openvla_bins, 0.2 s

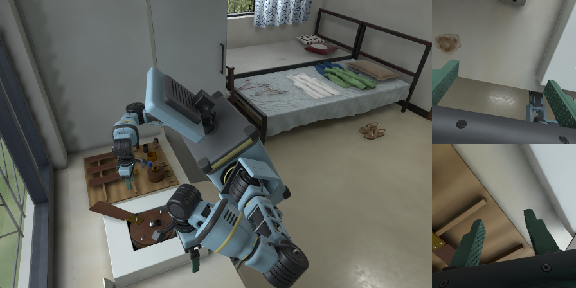R -397 180 1431, -1 82 58, 3 58 -81, 51. L -81 317 910, 0 81 58, -39 -54 75, 110. Base. Camera 1089, 0 -82 -58

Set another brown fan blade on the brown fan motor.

116 111 170 128 108 113 117 128 128 128 128 128 128 255 128 128 128
